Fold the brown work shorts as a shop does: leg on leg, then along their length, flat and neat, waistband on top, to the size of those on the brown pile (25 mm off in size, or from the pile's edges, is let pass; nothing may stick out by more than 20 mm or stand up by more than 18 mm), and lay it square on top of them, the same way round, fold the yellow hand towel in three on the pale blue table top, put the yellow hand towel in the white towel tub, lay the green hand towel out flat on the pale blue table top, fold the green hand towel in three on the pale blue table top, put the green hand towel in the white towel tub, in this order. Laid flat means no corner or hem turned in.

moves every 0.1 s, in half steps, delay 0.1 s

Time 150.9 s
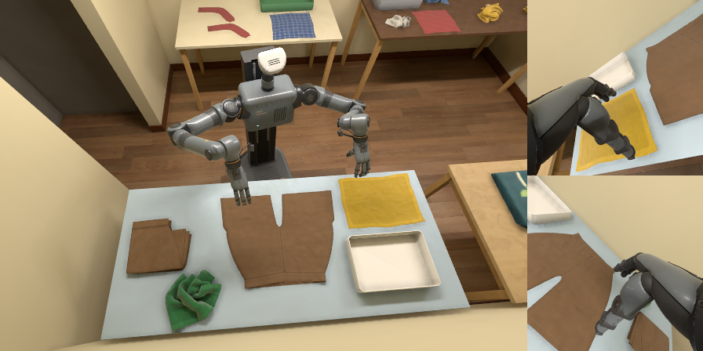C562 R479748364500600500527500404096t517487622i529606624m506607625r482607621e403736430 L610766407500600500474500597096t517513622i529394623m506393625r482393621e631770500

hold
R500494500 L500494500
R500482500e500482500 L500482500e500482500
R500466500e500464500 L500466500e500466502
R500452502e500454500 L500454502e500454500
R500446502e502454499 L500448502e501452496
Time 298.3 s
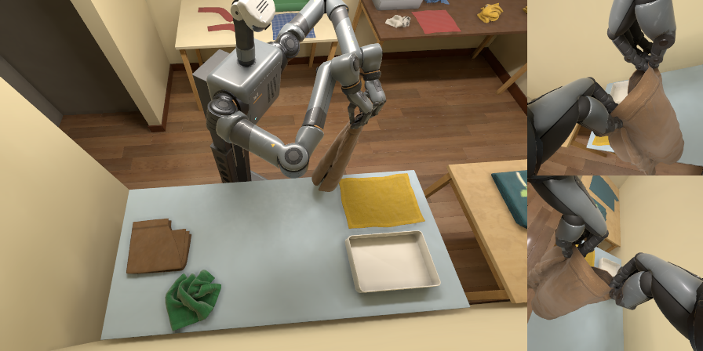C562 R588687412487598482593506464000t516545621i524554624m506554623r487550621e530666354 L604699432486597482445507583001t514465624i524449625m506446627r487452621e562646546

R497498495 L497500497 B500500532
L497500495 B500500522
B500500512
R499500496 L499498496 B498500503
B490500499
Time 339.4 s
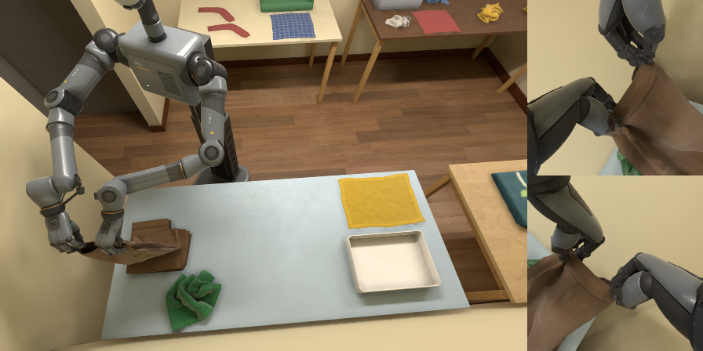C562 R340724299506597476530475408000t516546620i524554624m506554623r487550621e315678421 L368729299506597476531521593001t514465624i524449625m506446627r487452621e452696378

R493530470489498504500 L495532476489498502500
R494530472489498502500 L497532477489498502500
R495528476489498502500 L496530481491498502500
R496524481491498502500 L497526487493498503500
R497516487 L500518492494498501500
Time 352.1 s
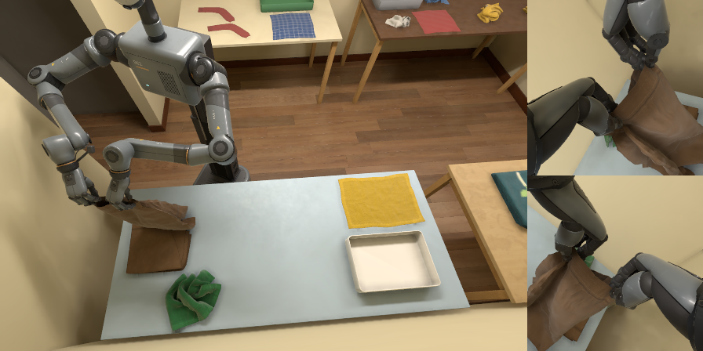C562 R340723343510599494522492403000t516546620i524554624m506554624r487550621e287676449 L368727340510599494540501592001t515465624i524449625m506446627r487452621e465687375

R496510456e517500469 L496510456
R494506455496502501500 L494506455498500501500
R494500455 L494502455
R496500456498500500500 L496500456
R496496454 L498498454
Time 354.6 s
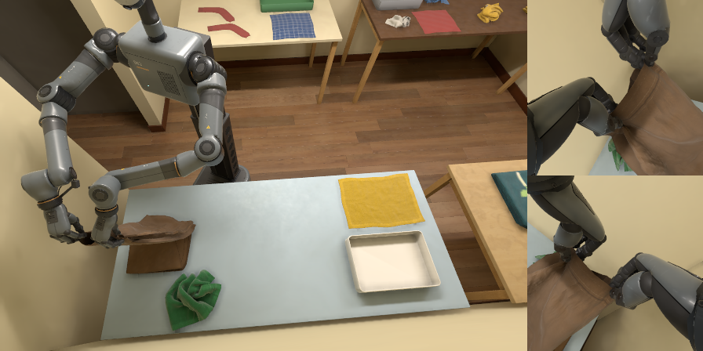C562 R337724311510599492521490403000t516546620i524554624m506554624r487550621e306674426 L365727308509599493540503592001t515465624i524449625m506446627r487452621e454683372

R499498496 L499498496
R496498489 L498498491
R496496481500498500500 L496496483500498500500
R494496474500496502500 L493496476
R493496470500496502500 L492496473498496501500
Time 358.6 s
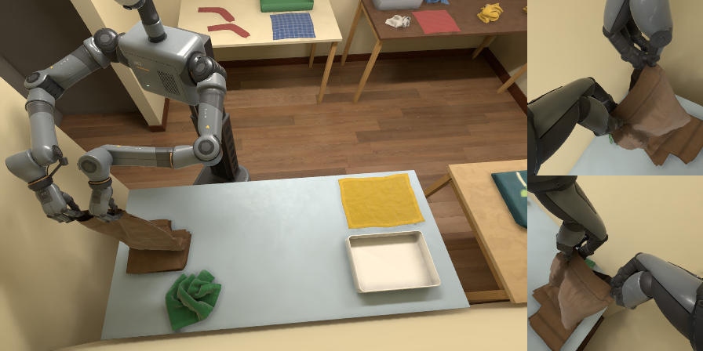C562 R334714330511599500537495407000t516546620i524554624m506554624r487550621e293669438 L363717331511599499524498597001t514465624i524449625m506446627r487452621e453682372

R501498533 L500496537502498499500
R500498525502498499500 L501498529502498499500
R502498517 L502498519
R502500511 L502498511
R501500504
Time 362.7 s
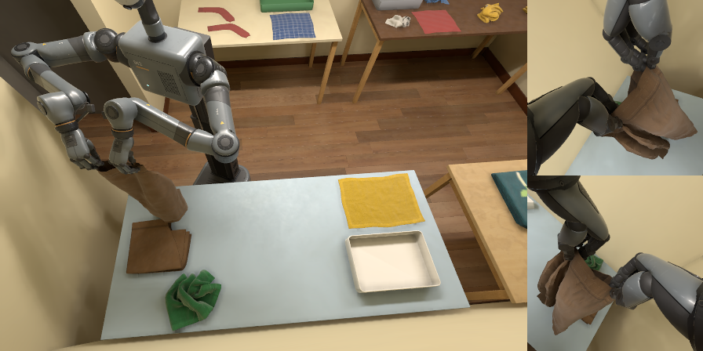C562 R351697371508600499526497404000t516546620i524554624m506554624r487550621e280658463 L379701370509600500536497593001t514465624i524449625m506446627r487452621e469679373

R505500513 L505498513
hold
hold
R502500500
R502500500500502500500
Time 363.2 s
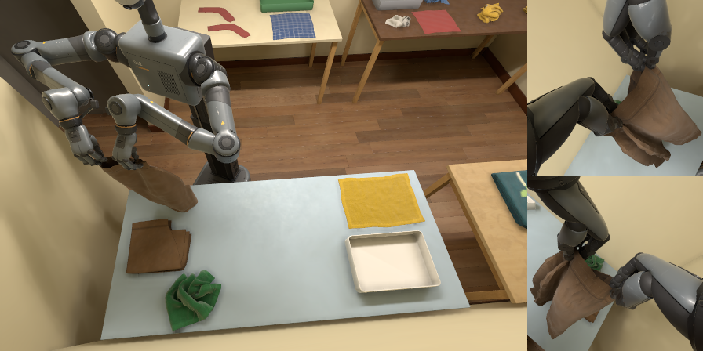C562 R352697374508600500526498403000t516546620i524554624m506554624r487550621e279658464 L380701372509600500536497593001t514465624i524449625m506446627r487452621e469679373

hold
hold
hold
hold
hold
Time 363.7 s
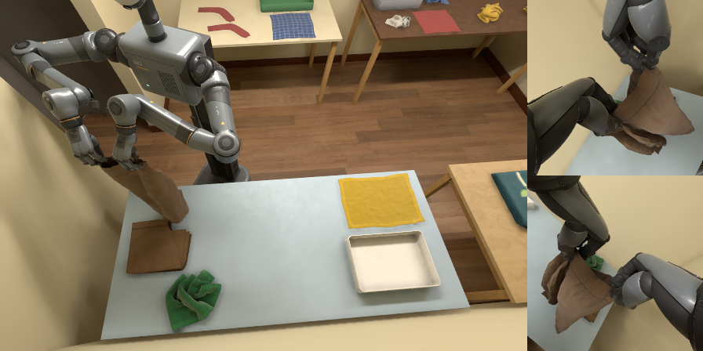C562 R352697374508600500525497403000t516546620i524554624m506554624r487550621e279658464 L380701372509600500536497593001t514465624i524449625m506446627r487452621e469679373

R498500501 L500500500
R498502500 L498502500
R494508499 L495508497500502500500
R491512496 L491510496
R487516493 L489514493
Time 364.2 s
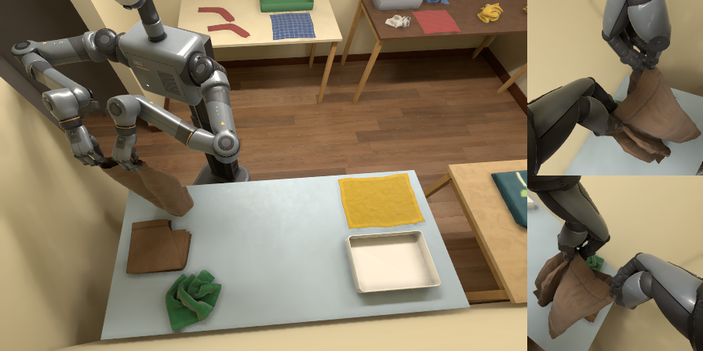C562 R351698373508600500525498403000t516546620i524554624m506554624r487550621e279658465 L379702372509600500536497593001t514465624i524449625m506446627r487452621e469680373

R485520492500502500500 L488518491
R484524490 L485524486500502500500
R483526486 L483526484
R484528480499502498500 L484528482498502501500
R485532476 L487528476498504501500
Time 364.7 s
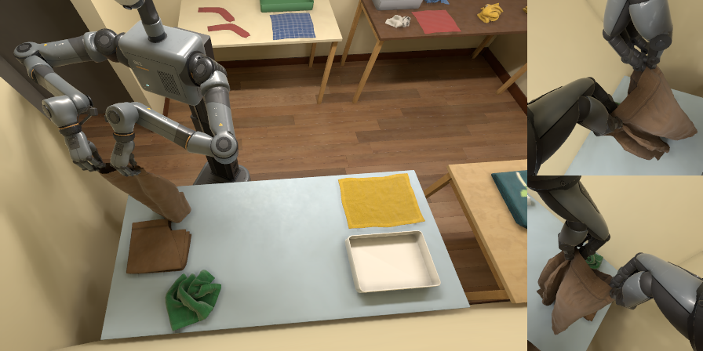C562 R347704370509600500524498403000t516546620i524554624m506554624r487550621e279662465 L375708368509600500537497593001t515465624i524449625m506446627r487452621e467682373

R487534475498502500500 L488530471498502500500
R489532469 L489530467498502500500
R490530465496502499500 L490530465498502500500
R490528463 L492528463496502499500
R491528461496502499500 L492526463e500496498
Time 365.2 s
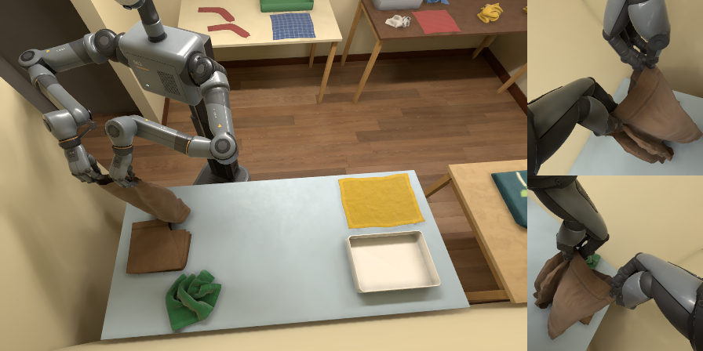C562 R343713362510600498523495403000t516546620i524554624m506554624r487550621e281668460 L371717359510600497539499592001t515465624i524449625m506446627r487452621e467683374

R493524459 L493522461498502500500
R493522459498502500500 L495520460
R493518459 L495518460498500500500
R495518458498500500500e512508474 L495518458
R495518458e515508471 L493516457498500501500
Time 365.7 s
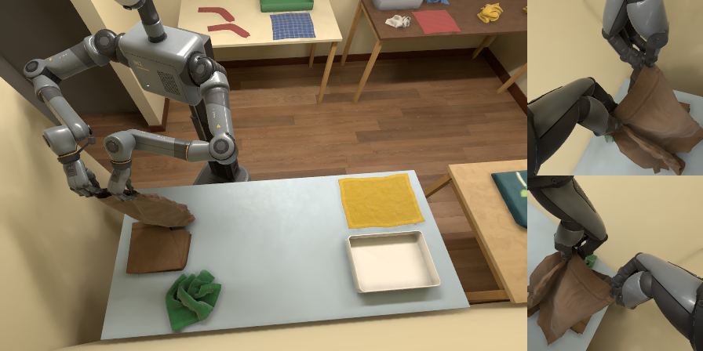C562 R341720350510599496522494403000t516546620i524554624m506554624r487550621e284672453 L369723348511599496540500592001t515465624i524449625m506446627r487452621e466683373

R494516455498500501500e517512469 L495516458
R496514454e517508471 L496516456
R496512454498502500500 L496512454498502500500
R496508454498502500500 L498508454
R496502456 L498504456498500501500
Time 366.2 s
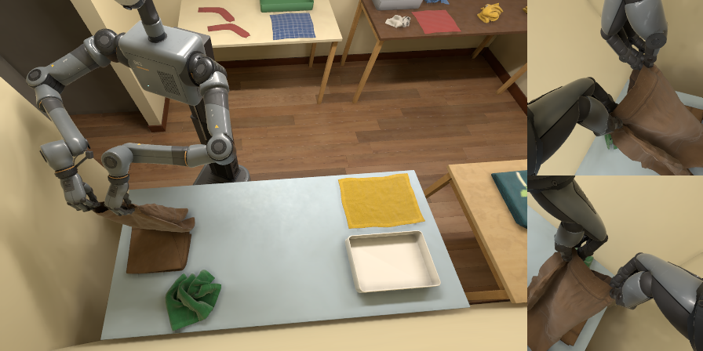C562 R340724338510599495522493403000t516546620i524554624m506554624r487550621e290674444 L368727336511599494540501591001t515465624i524449625m506446627r487452621e464683373

R496498456498498500500 L496500456500498502500
R496496456 L496496456
R496494456500498500500 L496492456500498500500
R497492458 L497490460500496500500
R496490462500498500500 L496490464
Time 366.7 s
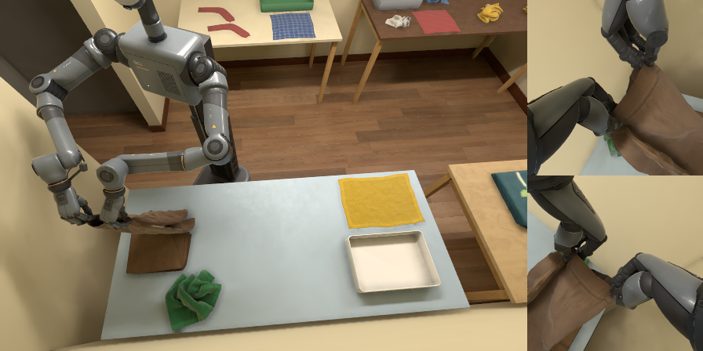C562 R339724325511599495523493403000t516546620i524554624m506554624r487550621e297674434 L367727323510599495539501592001t515465624i524449625m506446627r487452621e460682372

R497490469 L497488469500498500500
R498488475500498500500 L500488475
R498490481 L500490482e493490496
R499492485 L499492485500498500500e495488497
R500494490 L498492489
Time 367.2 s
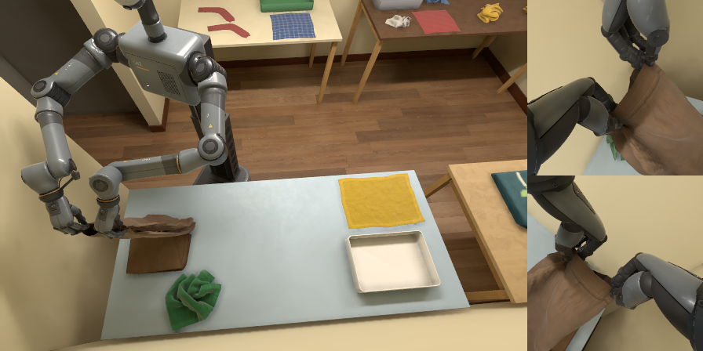C562 R338722317511599496525493403000t516546620i524554624m506554624r487550621e302672429 L366725316510599496537500593001t515465624i524449625m506446627r487452621e457680371

R499496494500500502500 L499496494
hold
R500498500
hold
hold
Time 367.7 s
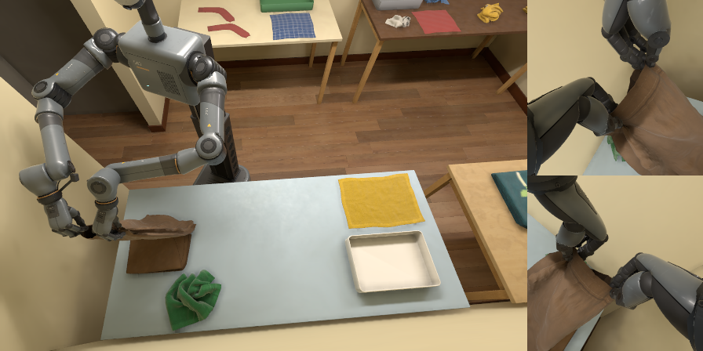C562 R338721316510599496525493403000t516546620i524554624m506554624r487550621e303672428 L366725314510599496537500593001t515465624i524449625m506446627r487452621e456679371

hold
hold
L500498500
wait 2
R500498500 L500496500
R500496498 L500494500502500500500
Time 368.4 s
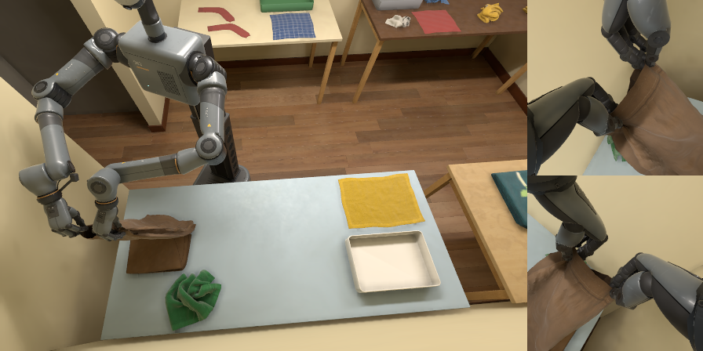C562 R338721316510599496525493403000t516546620i524554624m506554624r487550621e303672428 L366724314510599496537500593001t515465624i524449625m506446627r487452621e456679371

R501492496502498499500 L499492498
R499492494 L499492494502500500500
R497492493502500500500 L499490494502498500500
R497492493502500500500 L499490494502498500500
R499490494502498499500 L497490493502498500500
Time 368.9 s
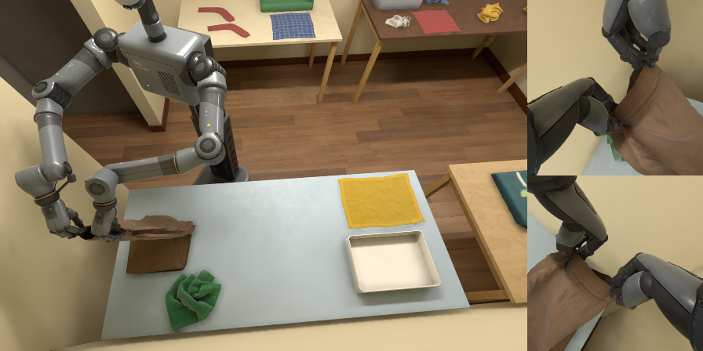C562 R337720314510599498526495403000t516546620i524554624m506554624r487550621e305671426 L366723313510599498536499593001t515465624i524449625m506446627r487452621e455678371

R499490494 L497490495
R499494496502500500500 L499492496502500499500
R499496498502500500500
L500496500
R500498500
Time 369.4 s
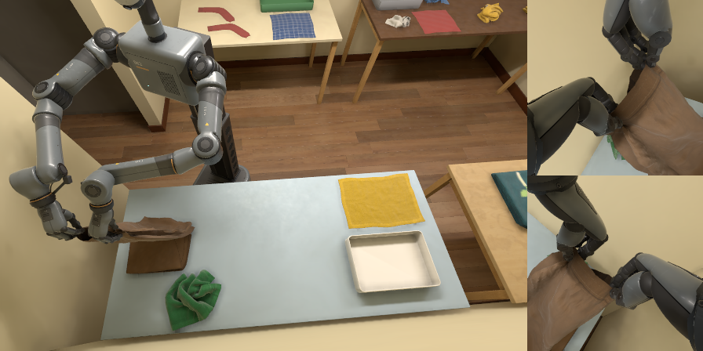C562 R337718313511599500527497404000t516546620i524554624m506554624r487550621e307670424 L365721312511599500535497594001t514465624i524449625m506446627r487452621e454677370

hold
hold
hold
hold
hold
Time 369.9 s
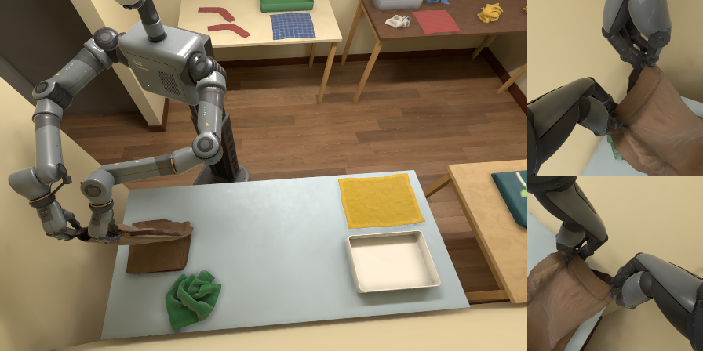C562 R337718313511599500527497404000t516546620i524554624m506554624r487550621e307670424 L365721312511599499535497594001t514465624i524449625m506446627r487452621e454677370

hold
hold
R500500500 L500500500500498500500
R501500496 L500500498
R502500492500498500500 L501500494
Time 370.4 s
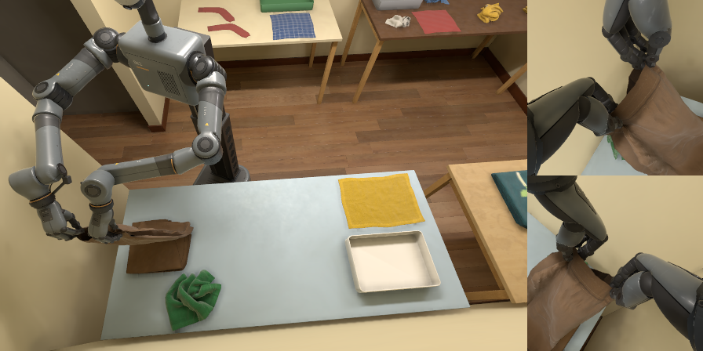C562 R337718313511599500527497404000t516546620i524554624m506554624r487550621e307670424 L365721312511599500534497594001t514465624i524449625m506446627r487452621e453678370

R500500490 L502500492500498500500
R498502489500498500500 L502500492
R500502490 L500500492500496502500
R500500490500498502500 L500502492
R500500490500498502500 L502502492500498500500
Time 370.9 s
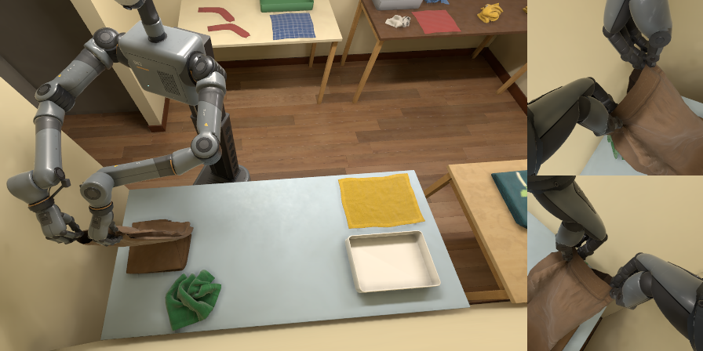C562 R337719310511599500528497404000t516546620i524554624m506554624r487550621e311669421 L365722309510600500532497595001t514465624i524449625m506446627r487452621e452678370

R502500492500498500500 L501500494
R499500494 L501498496500498500500
hold
hold
hold
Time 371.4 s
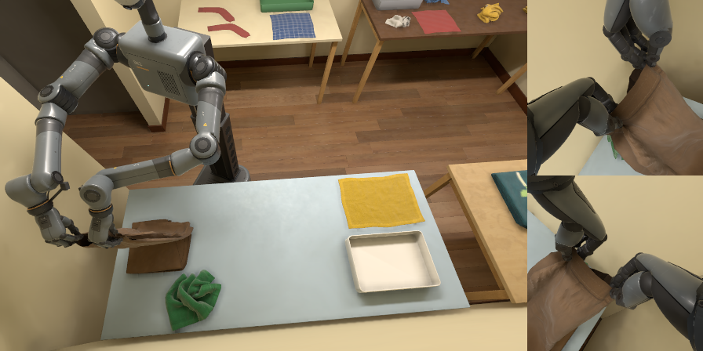C562 R337719308511599500530497405000t516546620i524554624m506554624r487550621e314669420 L365722308510600500531497595001t514465624i524449625m506446627r487452621e452678370

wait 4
R501502502 L500502500
R501512502e498508500 L500514500e500512500
R500530502e500524500 L500530502e500528500
R498544500e502538499 L500542502e500538500
R500544498e502542499 L500542500e500540500
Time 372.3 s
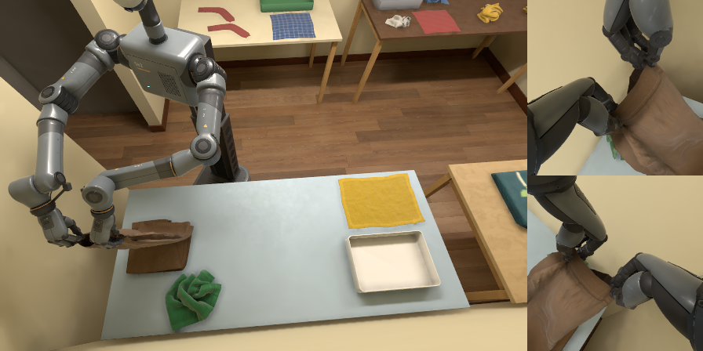C562 R337724308511599500530497405000t516546620i524554624m506554624r487550621e313674420 L365727308510600500531497595001t514465624i524449625m506446627r487452621e452683371

R500540500e500540500 L500542500e500540500
R500536502e498536500 L502536500e500536500
R500534502e500536500 L501534502e500534500
R501530502e500534500 L500530502e500534500
R501532502e500534500 L500530502e500534500
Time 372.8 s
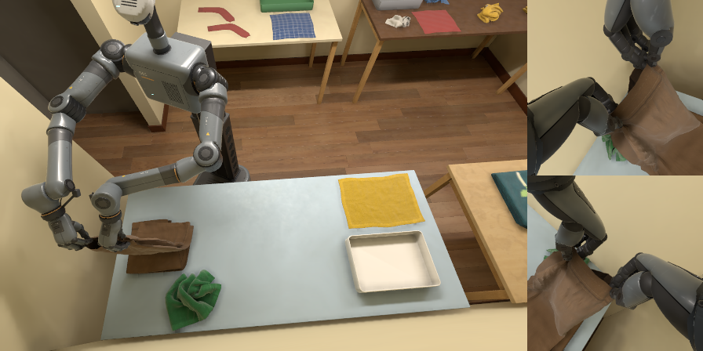C562 R337735308511599500530497405000t516546620i524554624m506554624r487550621e314684420 L366738308510599500531497595001t514465624i524449625m506446627r487452621e452693371

R500524500e498530500 L500524500e500530498
Re498518500 Le500518498
hold
hold
hold
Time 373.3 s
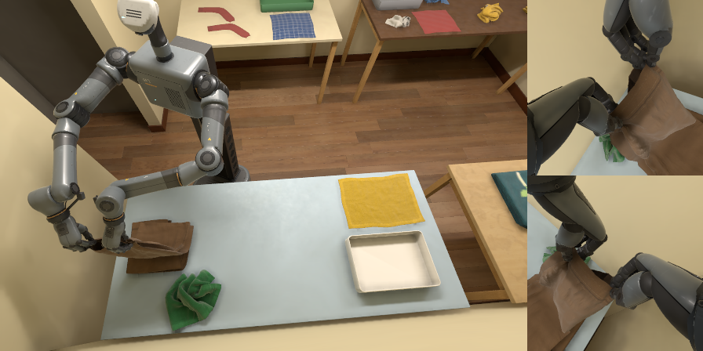C562 R337739308510599500530497405000t516546620i524554624m506554624r487550621e313688420 L365742308510600500531497595001t514465624i524449625m506446627r487452621e452697370

hold
hold
hold
hold
R500500502
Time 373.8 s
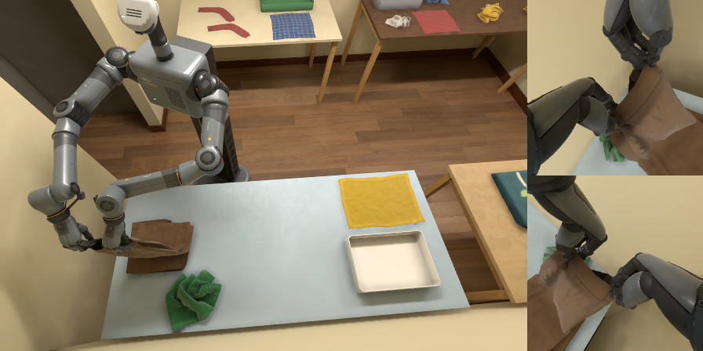C562 R337739308510599500530497405000t516546620i524554624m506554624r487550621e313689420 L365742308510599500531497595001t514465624i524449625m506446627r487452621e452697370

hold
hold
hold
R500496500 L500496502
R498494501 L498494501
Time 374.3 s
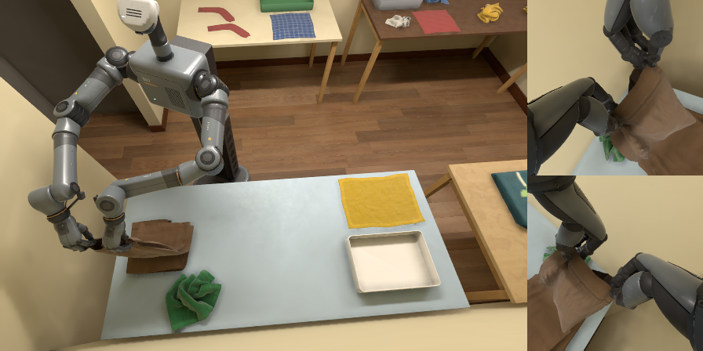C562 R337739308510599500530497405000t516546620i524554624m506554624r487550621e313689420 L365742308510599500531497595001t514465624i524449625m506446627r487452621e452697370

R496488501 L496488501
R493484503498500500500 L493482503498502500500
R489478502 L489478502
R489476504498500500500 L487474501
R489472504 L487472501498502500500
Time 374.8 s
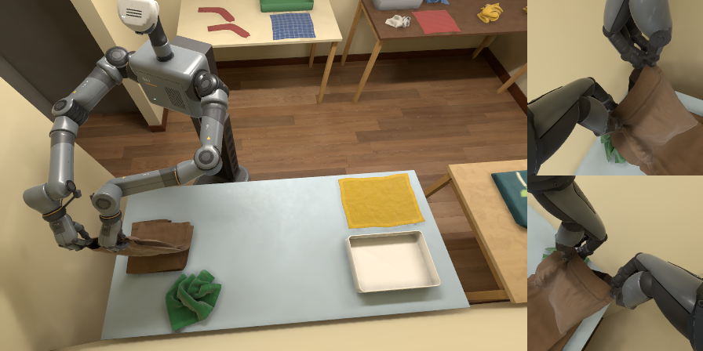C562 R335734308511599499530496405000t516546620i524554624m506554624r487550621e311687420 L363738308510599499532498595001t514465624i524449625m506446627r487452621e450695370

R489474502498502501500 L489472502
R489474502 L489474502
R489472502498500500500 L490474500498502500500
R490472500498500500500 L490472500
R492472500 L492472500
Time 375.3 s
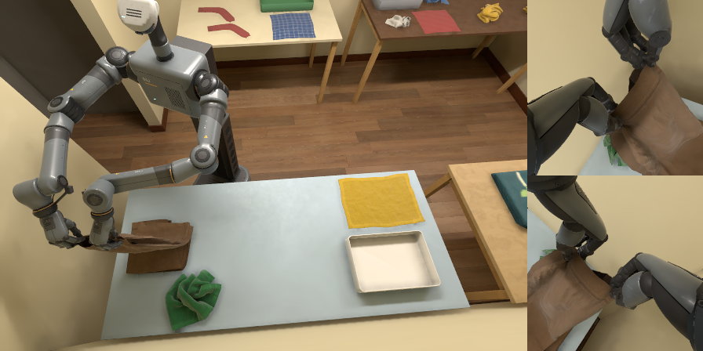C562 R332727308510599497529494404000t516546620i524554624m506554624r487550621e309684421 L360730308511599497533499594001t514465624i524449625m506446627r487452621e447693369

R492472500500502500500 L492474500
R492472500502502500500 L492474500502502500500
R494476501504502499500 L492476498504502501500
R496480501 L495478497504502501500
R498488500502500500500 L497484497
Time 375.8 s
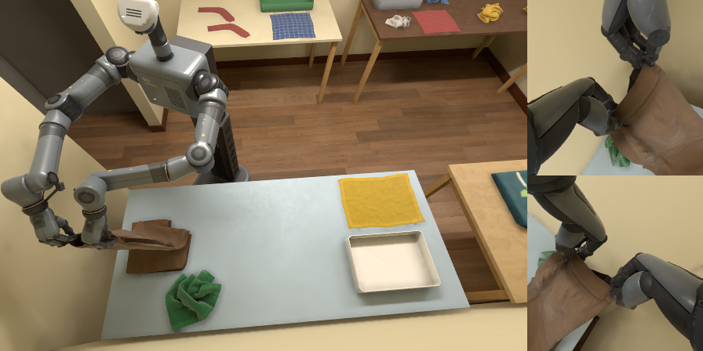C562 R330721308511599499528496404000t516546620i524554624m506554624r487550621e310681421 L358724307510599499534497594001t514465624i524449625m506446627r487452621e444690369

R498492500 L498490500
hold
hold
R500498502
hold
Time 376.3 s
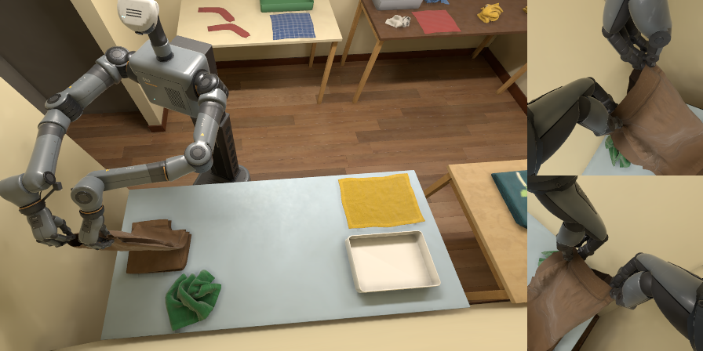C562 R330720308510599499528496404000t516546620i524554624m506554624r487550621e311680420 L358723307510599499535497594001t514465624i524449625m506446627r487452621e444689369

hold
hold
hold
hold
hold
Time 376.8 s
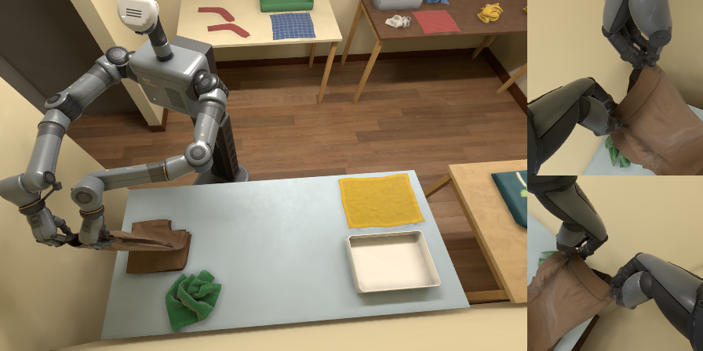C562 R330720308510599499528496404000t516546620i524554624m506554624r487550621e311680420 L358723307510599499534497594001t514465624i524449625m506446627r487452621e444689369

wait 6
R504500501 L503498503
R508500500 L506498501
R513500499500498500500 L512498501502498499500
R516498500500496500500 L518498502502496499500
R519498498500496500500 L519498505500494500500
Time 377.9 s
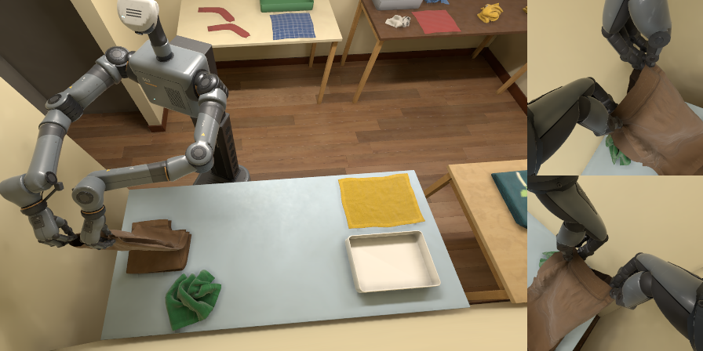C562 R332720308510599499529497404000t516546620i524554624m506554624r487550621e312681420 L360723307511599500533496594001t514465624i524449625m506446627r487452621e445689369

R521498499500496500500 L519496505500494500500
R521498499500496500500 L520496503500494500500e519492498
R521500499500496500500 L522498503e523496499
R519500498500496500500 L519498505500496500500
R518500500500496500500 L518498502500494500500
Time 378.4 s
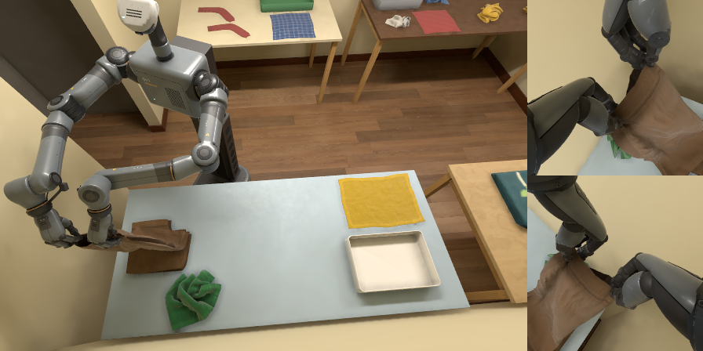C562 R337720307510599500533497406000t516546620i524554624m506554624r487550621e314681418 L366723308511599500528497596001t514465624i524449625m506446627r487452621e451689369

R514500501500496498500 L512498503
R508500500 L508498502
L504498501
hold
R500498502
hold
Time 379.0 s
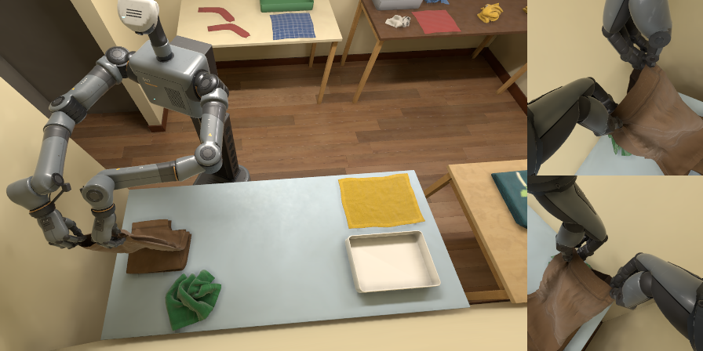C562 R340720307511599500534497406000t516546620i524554624m506554624r487550621e316681417 L368723308511599501527497596001t514465624i524449625m506446627r487452621e452690369

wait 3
R504500501500498500500 L503498503500498500500
R508500500 L510498502
R515500499501496502500e509488498 L516498504500496500500
R518500500501494502500e512490494 L518498504500494500500
R521498499500494500500 L520498503
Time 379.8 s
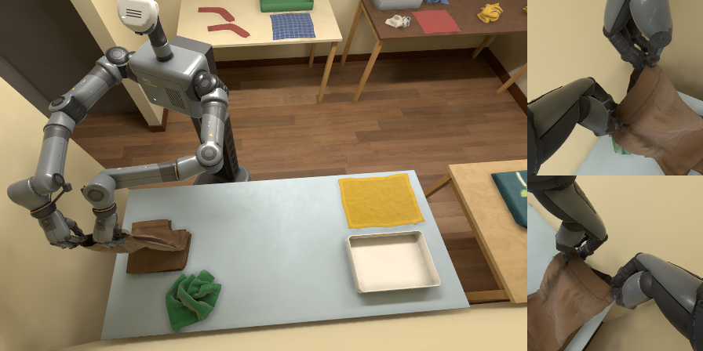C562 R342720307510600501537497407000t516546620i524554624m506554624r487550621e317679417 L370723309510599501524497597001t514465624i524449625m506446627r487452621e454690369

R521498499500494500500 L518498502500496500500
R515498499 L514500503500496500500
R508500500500498500500 L509498504500496498500
R504500501 L506496501
L502498500500500500500
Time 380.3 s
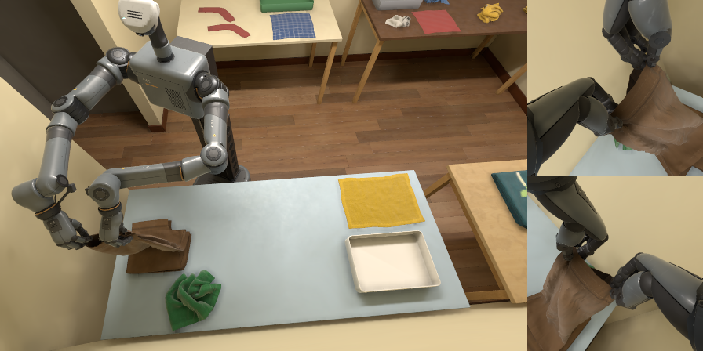C562 R346720306510599502540498408000t516546620i524554624m506554624r487550621e319679415 L374723309511599501521497598001t514465624i524449625m506446627r487452621e457691369

Rt505523488
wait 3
Rr500499500
hold
hold
R498502501498500500500 L496500501
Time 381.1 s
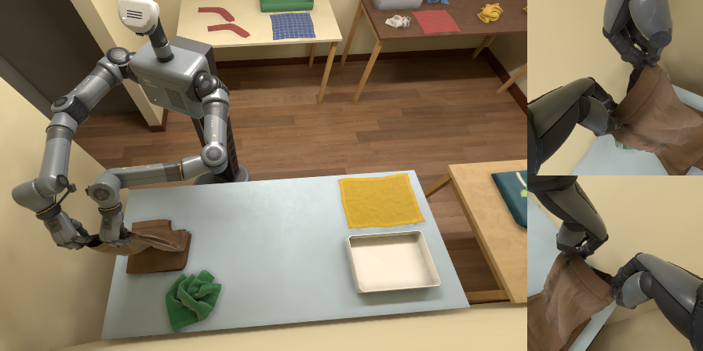C562 R346720306510599502540498408000t516546620i524554624m506554624r487549621e319679415 L374723309511599501521497598001t514465624i524449625m506446627r487452621e457691369

R494504501496500501500 L492504500498500501500
R486510499494500501500 L484510498494502501500e494498501
R478514499492502500500 L478518499490502500500
R472520496487502501500 L472522496487504501500
R471522493485502503500 L471526493485504503500
